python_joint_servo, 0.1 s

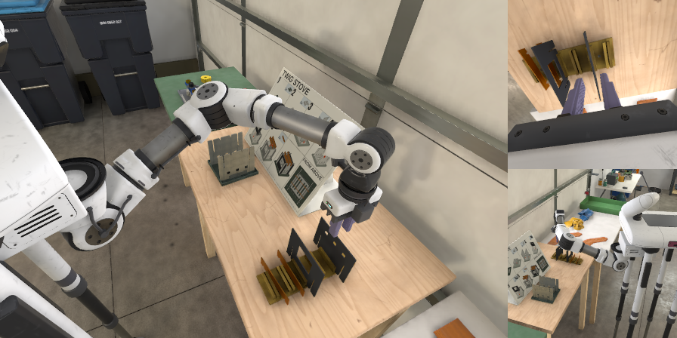R joints -5 111 87 90 69 93 25, 633 -365 150, 0 0 -100, 93 -36 1, 26. Torso joints 588. Base. Camera 230 -477 653, 54 52 -67, 70 -71 2
arm.servo_j([-0.080, 1.940, 1.513, 1.566, 1.205, 1.622, 0.429])
arm.gripper.move(0.026)
torso.move(0.588)
base.move(0.000, 0.000, 0.000)

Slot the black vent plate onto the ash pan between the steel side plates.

arm.servo_j([-0.085, 1.928, 1.522, 1.584, 1.217, 1.607, 0.423])
